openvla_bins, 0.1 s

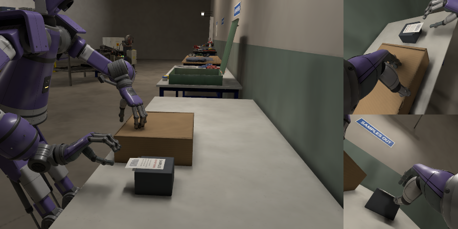R -180 122 909, 91 42 4, 41 -87 -26, 42, tips 15 18 125, 21 75 125, 4 75 125, -13 75 122. L -168 31 1177, -10 95 28, -75 -26 61, 79, tips 15 1 124, 21 -94 125, 4 -93 125, -13 -95 122. Base. Camera 1251, 1 -97 -25

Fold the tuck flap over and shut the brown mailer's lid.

130 129 128 128 128 128 92 128 131 128 128 125 128 127 124 128 128 124 128 128 128 128 128 128 128 210 128 128 128 128 128 128 129 128 128 128 128 128 128 128 128
